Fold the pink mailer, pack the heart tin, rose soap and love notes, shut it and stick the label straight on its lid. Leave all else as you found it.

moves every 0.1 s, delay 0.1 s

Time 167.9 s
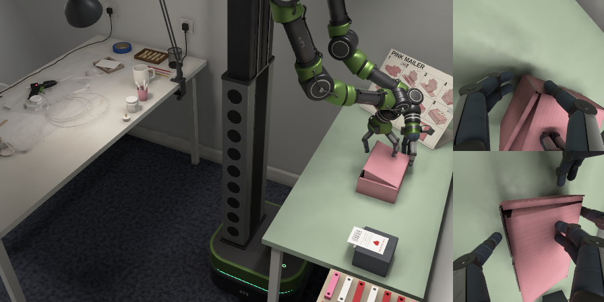C537 R652787635519598489586478454089t500446645i512551647m488551646e575701619 L681797633502596471487472405050t500534646i512467647m488467647e615704699

R494505502t500502500
R494507502
R494510503i500498501m500498501
R494511503i500497501m500497501
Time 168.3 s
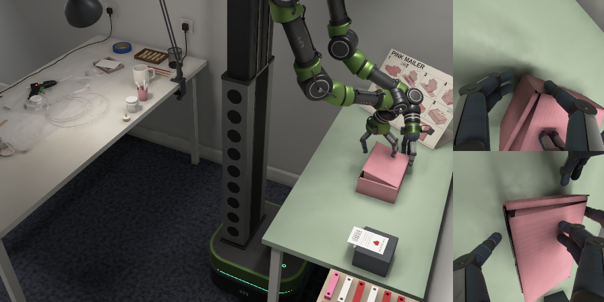C537 R650788635519598489586478454092t500447645i512555646m488555646e575701619 L681797634502596471487472405050t500534646i512467647m488467647e615704699

R494511503i500496501m500496501
R494510502i500494501m500494501
R495508501i500493501m500493501
R496507501i500492501m500492501
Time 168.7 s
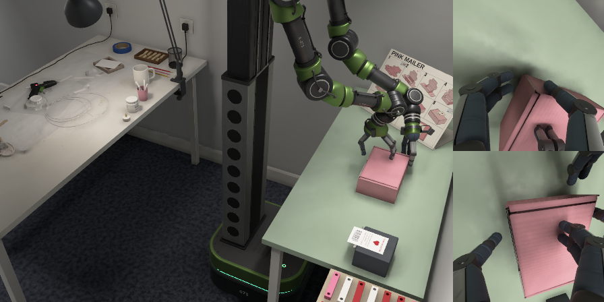C537 R649791636519597489586478454092t500447645i512556646m488556646e575701619 L681797633502596471487472405050t500534646i512467647m488467647e615704699

Ri500492501m500492501
R496505500i500491501m500492501 Lt500501500
R496505500m500491501
Ri500490501m500490501
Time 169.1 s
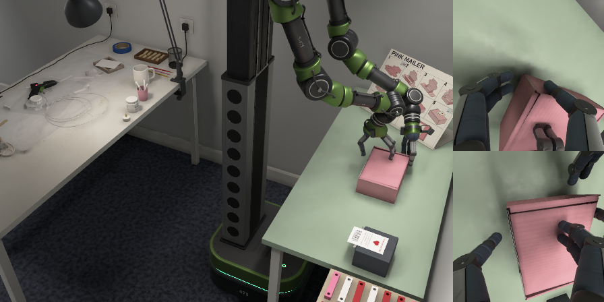C537 R649792636520597489586477454091t500447645i512555646m488555646e574701619 L681796634502596471487472405050t500534646i512467647m488467647e615704699

Ri500489501
Rm500489501
Rt500502500i500490501m500491501 L499499500t500499500i500501500m500501500
R496499501t500510501i500487501m500488501 L504494502t500491500i500509500m500509500
R495490501t500513500i500486500m500486500 L513487506t500497500i500502500m500502500
R494479502t500512500m500487500 L516476506502503497500t500492498i500506499m500506499
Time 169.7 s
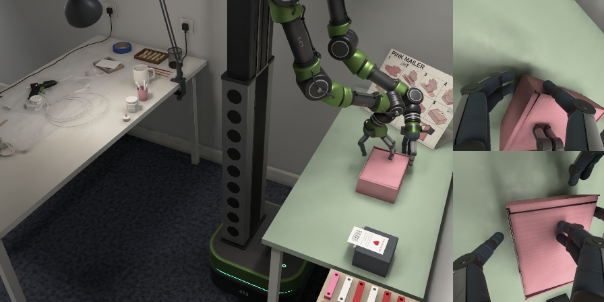C537 R649792636520597489586477454082t500452646i512551646m488551647e574701619 L682796634502596471487472405042t500530646i512471647m488471647e615704699

R493469503t500511500i500488500m500488500 L511465501505508494500t500487496i500510497m500510497
R489470490501499499500t500512500i500488500m500488500 L495461489508515491500t500484495i500513497m500513497
R483478468502499495500t500511500i500488500m500488500 L478461475509520490500t500502501i500499501m500499501
R478488447504499491500t500505500i500490500m500490500 L463465463510523489500t500500501i500501501m500501501
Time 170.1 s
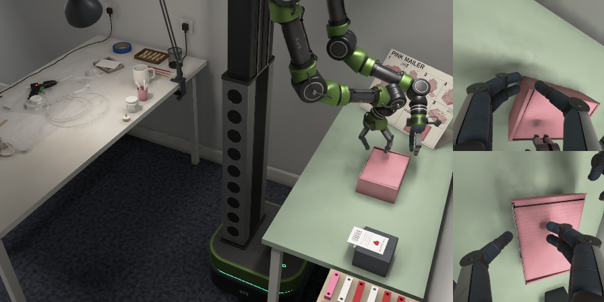C537 R647783635520598490586478455050t500467646i512535646m488535646e569703618 L685785633506597476475478406018t500517642i512481644m488481644e614705700

R474492436505499487500t500503500i500495500m500495500 L456466455509524488500t500506503i500496502m500497502
R472493433505498484500i500500501m500499500 L455467455509523488500t500497500i500503500m500503500
R470493433505498481500t500507498i500498499m500497499 L458467460509521490500t500503502i500499501m500499501
R469494434504497478500t500501500i500499500m500499500 L464470468508517492500
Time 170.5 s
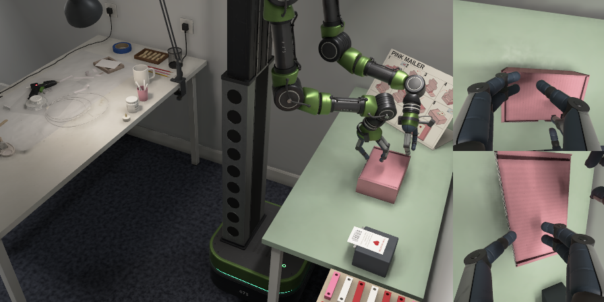C537 R639780614534594496583468454040t500472646i512529647m488528646e552707613 L671773619515598484448494415024t500521644i512479646m488479646e607706698

R468496435503497475500t500505499i500496499m500496499 L472476476506513494500t500503501
R467498435501498473500t500498501i500499501m500499501 L481484484504509496500
R464501434499499471500
R461505433496500469500
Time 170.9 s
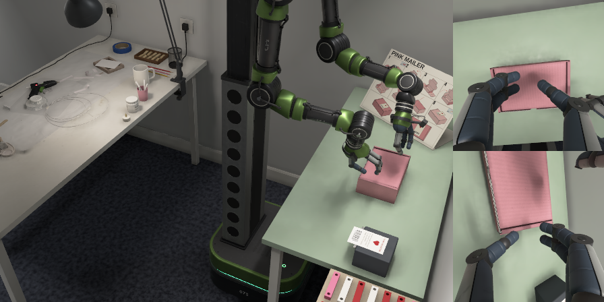C537 R628778592560580502572447455035t500475645i512527647m488526646e532707616 L662766611520597489436504423028t500524646i512478647m488478647e605706696

R459509434492502469500
R456511436487504470500t500499500 L500499500
R453511438483507472500
R452509439479510474500
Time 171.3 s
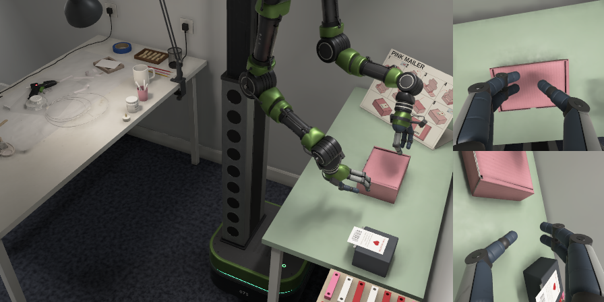C537 R615780570584554495548422460037t500473646i512527647m488526647e527705628 L662766611520597489435505424028t500524646i512478647m488478647e605705695

R452507439476514476500
R454505439474517480500
R456504440474519484500
R462503447478519489500
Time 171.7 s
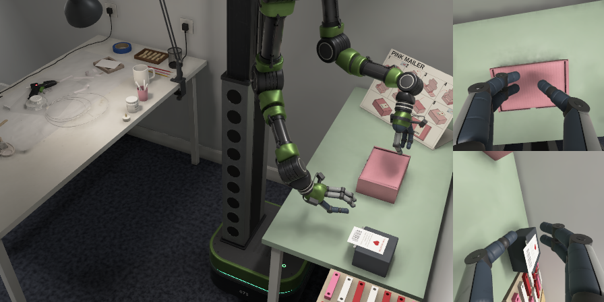C537 R601782551593528475522405476037t500472646i512527647m488526647e536705633 L662765611520597489435505424028t500524646i512478647m488478647e605705695

R469503458483517492500
R479502471489512496500
R488501485494507498500
hold
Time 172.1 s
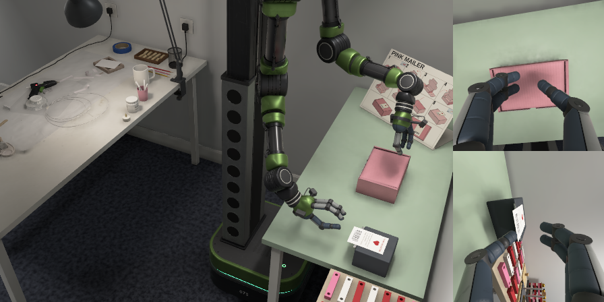C537 R590782534588509453508400496037t500472646i512527647m488526647e540706628 L662765610520597489435505424028t500524646i512478647m488478647e605705695

hold
hold
hold
hold
R503507501501500500500t500506500i500494500m500494500
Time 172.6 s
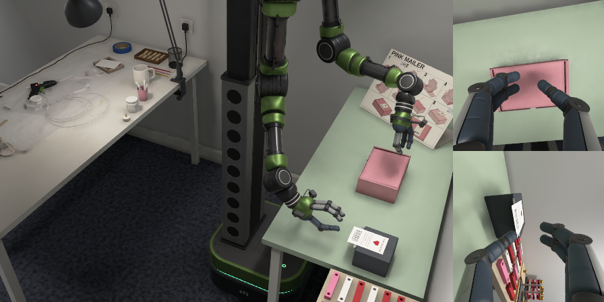C537 R589782534587508451507400497037t500472646i512527647m488526647e540706628 L662765611520597489435505424028t500524646i512478647m488478647e605705695

R507515501
R512520498t500506500i500494500m500494500
R516520495t500506500i500494500m500494500
R520514490t500506500i500494500m500494500
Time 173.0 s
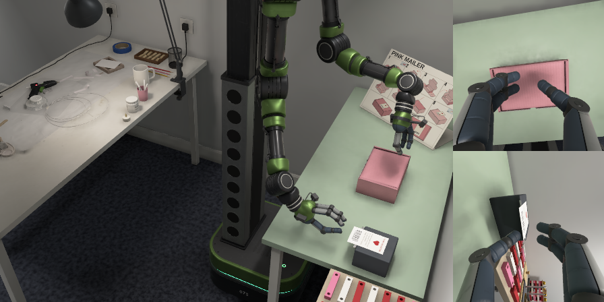C537 R592787533587508451507400496025t500479646i512521647m488520647e540707624 L662765611520597489435505424028t500524646i512478647m488478647e605705695

R522509489t500506500i500494500m500494500
R519504490t500506500i500494500m500494500
R514501493t500506500i500494500m500494500
R508500497t500506500i500494500m500494500
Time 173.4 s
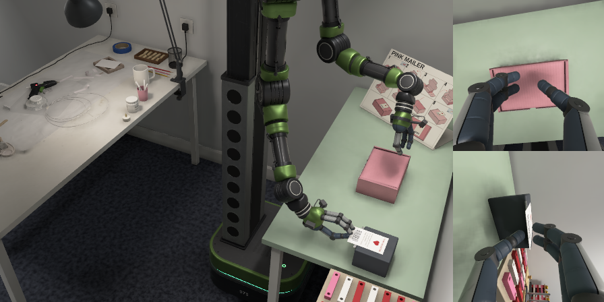C537 R598791530587508451507400496012t500485646i512515647m488514647e540708617 L662766610520597489435505424028t500524646i512478647m488478647e605705695

Rt500506500i500493500m500494500
Rt500506499i500493499m500494499
R499499501t500503499i500497499m500497499
Rt500506497i500495497m500494497
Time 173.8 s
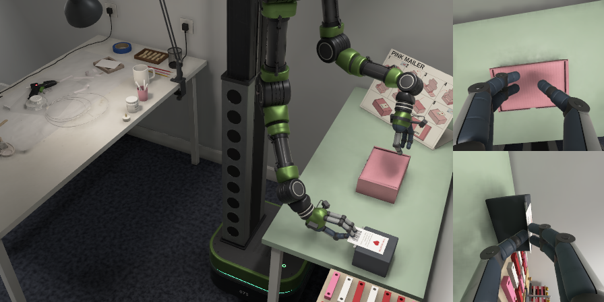C537 R600791529587509451507400496000t500492646i512508647m488508647e540708615 L662765611520597489435505424028t500524646i512478647m488478647e605705695

Rt500510495i500492496m500491496
Rt500511495i500491496
Rm500491496
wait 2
R498491501
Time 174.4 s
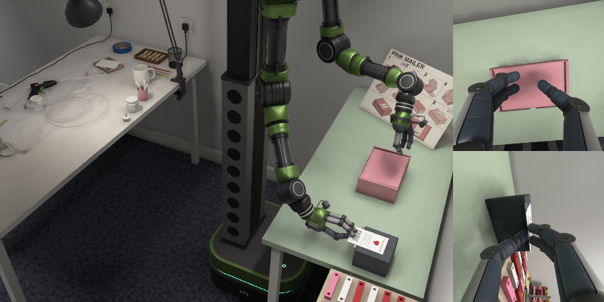C537 R600791529587509451507400496000t500493645i512507647m488507647e540708615 L662766611520597489435505424028t500524646i512478647m488478647e605705695

R498483501
R498476501
R499473502
R500473501500500500500
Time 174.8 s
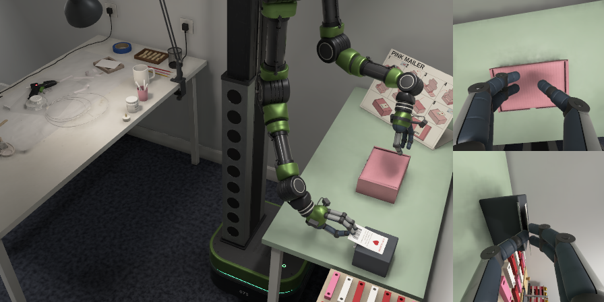C537 R600788528587509451508400495000t500494645i512507647m488507647e539707619 L662766610520597489435505424028t500524646i512478647m488478647e605705695

R500473501
R500473500
R502475503
R512482513
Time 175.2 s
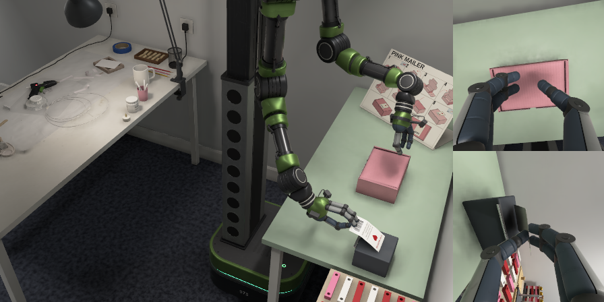C537 R600778529587509451508400495000t500494645i512507647m488507647e538707625 L662765611520597489435505424028t500524646i512478647m488478647e605705695

R524492526499499499500
R536501538
R543506544
R547509547500498500500
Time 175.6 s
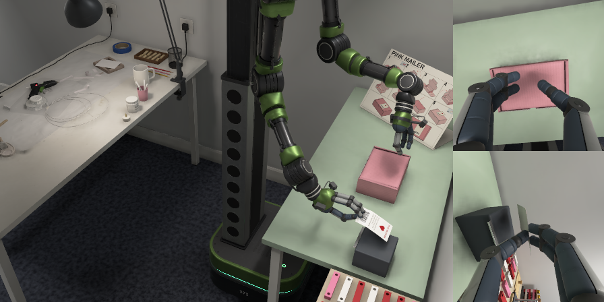C537 R607774535587509452508400496000t500494645i512507647m488507647e534706630 L662765610520597489435505424028t500524646i512478647m488478647e605705695

R547511548
R544510548500497500500
R539508548500497500500
R531503548500496499500
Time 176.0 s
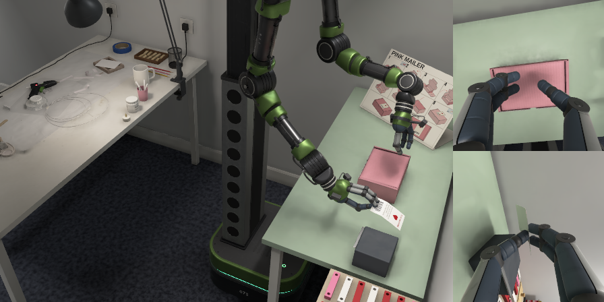C537 R621777549588509453508400496000t500494645i512507647m488507647e526705627 L662765611520597489435505424028t500524646i512478647m488478647e605705695

R524498547500496499500
R517495547500496499500
R513494548501496500500
R510494549501496500500
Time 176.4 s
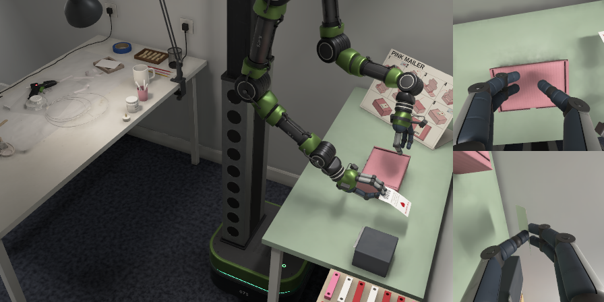C537 R633778566590509457508400497000t500494645i512507647m488507647e522705622 L662766611520597489435505424028t500524646i512478647m488478647e605705695

R508494551501496501500
R507494553
R509494555
R511495558500500499500
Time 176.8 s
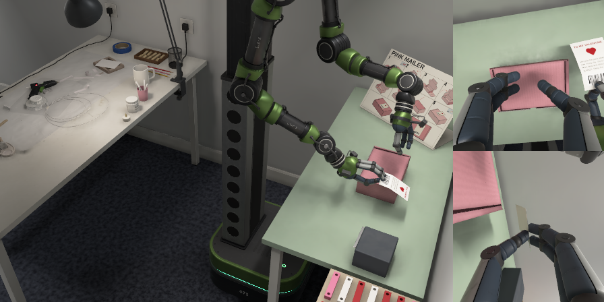C537 R636776584591510461509401496000t500494645i512507647m488507647e516704617 L662765611520597489435505424028t500524646i512478647m488478647e605705695

R514495561500502499500
R514497564500505499500
R512498564500507499500
R508499558500507499500
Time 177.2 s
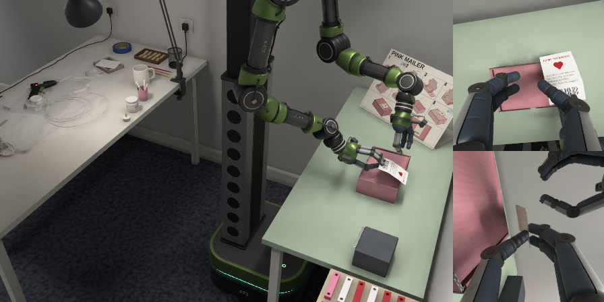C537 R641775603591510459509400496000t500494645i512507647m488507647e521706608 L662765611520597489435505424028t500524646i512478647m488478647e605705695

R504499548500505500500
R501499530500503500500
R500499515
hold
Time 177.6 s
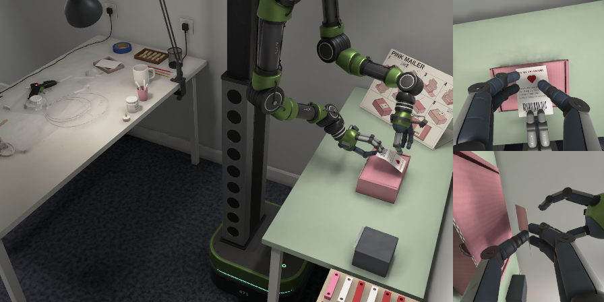C537 R643775620588509453508400496000t500494645i512507647m488507647e533707608 L662766611520597489435505424028t500524646i512478647m488478647e605705695

hold
hold
hold
R499506501
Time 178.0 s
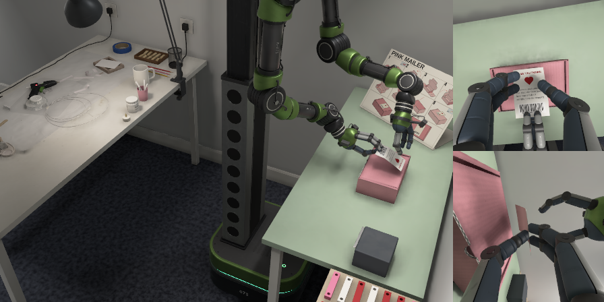C537 R643775621587509452508400495000t500494645i512507647m488507647e533707608 L662765611520597489435505424028t500524646i512478647m488478647e605705695

R499513502
R498518502
R498518502500500501500 L499501501
R498514502503500505500 L500509500
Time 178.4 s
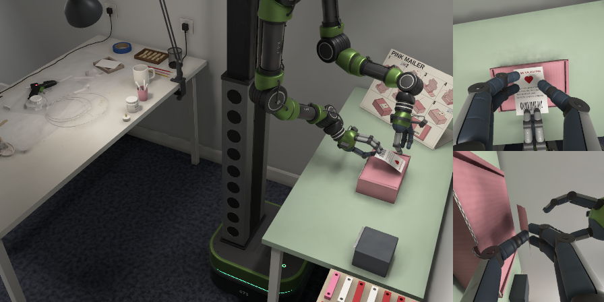C537 R643778621587509452508400495000t500494645i512507647m488507647e535707609 L662765611520597489435505424028t500524646i512478647m488478647e605705695

R498510502505500510500 L501517500
R497506501507500513500 L501523500
R498504501507500514500 L501525500
R498502501508500514500 L501526500
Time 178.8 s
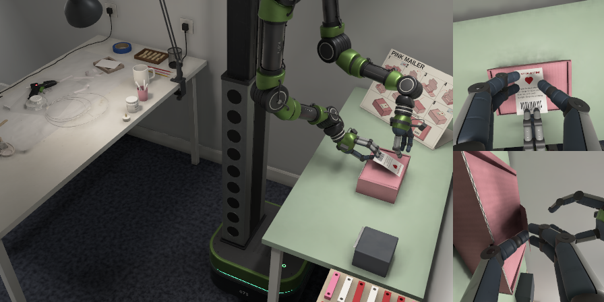C537 R643783622586519453516402491000t500494645i512507647m488507647e536708610 L662770610520597489435504424028t500524646i512478647m488478647e606705694

R499501501508500514500 L501527500
R499501501508500514500 L501527501
R499501501507500513500 L500526501
R499500501505500510500 L500525501
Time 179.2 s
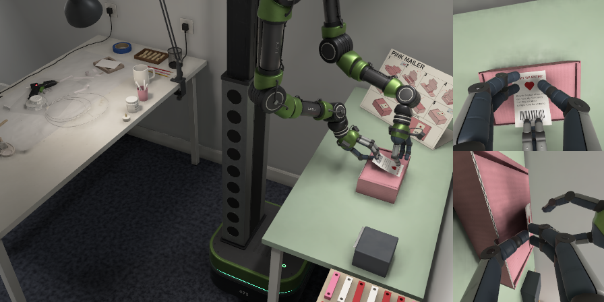C537 R642784622582537455532407482000t500494645i512507647m488507647e534707609 L663779610520597489435505424028t500524646i512478647m488478647e607705693

L499523501
L496517502
L492509504
L487505507
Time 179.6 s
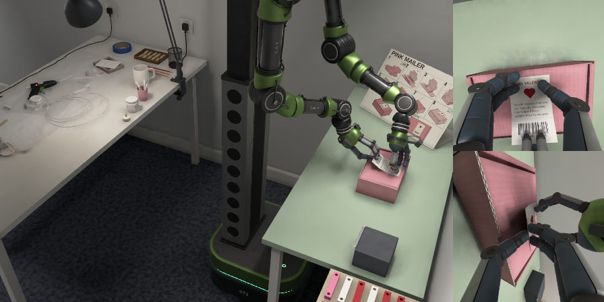C537 R642784622578546457540411478000t500494645i512507647m488507647e534707610 L663787610520597489435505424028t500524646i512478647m488478647e609704691

L484504509
L486504508m500499500
hold
Lm500499501
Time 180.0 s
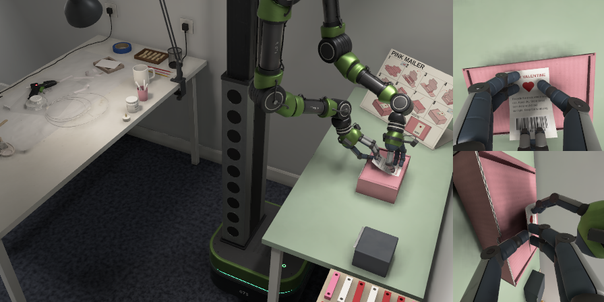C537 R642784622578546457540411478000t500494645i512507647m488507647e534707610 L659788612520597489435505424028t500523645i512478647m488478646e606705694

Rt500508496m500490495 Lm500499501
Lt500502501
hold
Rt500504498i500496498m500495498 L497504503
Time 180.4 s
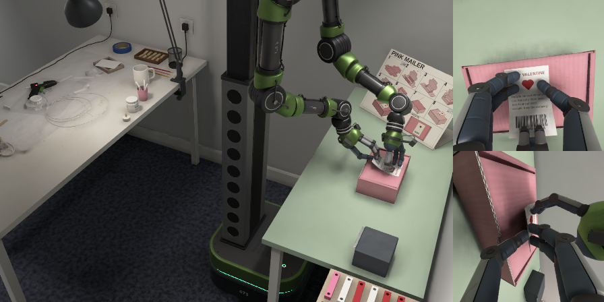C537 R642784622578546457540411478000t500494645i512507647m488506646e534707610 L659788612520597489435505424028t500523645i512478647m488478646e606705694

Rt500501500i500501500m500500501 L497506503
Rt500499500i500502500m500502500 Lt500503501
Rt500497500i500503500m500503500 Lm500498502
R499500501t500496500i500504500m500504500
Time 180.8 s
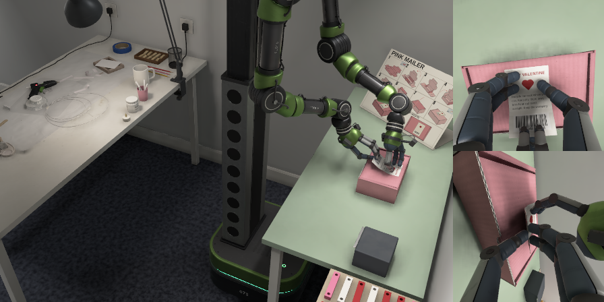C537 R642784622578546457540411478000t500493645i512507647m488507647e534707610 L659788612520597489435504424027t500523645i512478647m488478646e606705694

R498500501t500493500i500506500m500506500
R497499502t500492500m500505500 Lt500504501
R496499502t500493500 L497507502
R495498503t500496500
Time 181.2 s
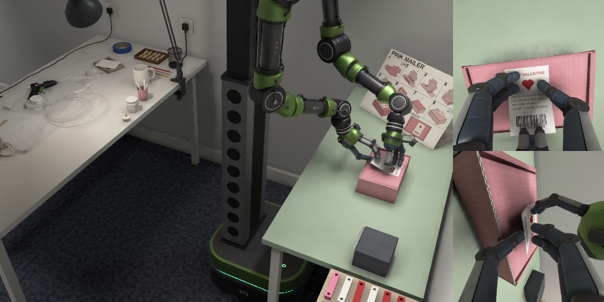C537 R642784622578546457540411478008t500487645i512512647m488512647e534707610 L659788612520597489435505424028t500523645i512478647m488478646e606705694

R494498503
hold
R494499502t500502499 Lm500497502
R495499502t500503499
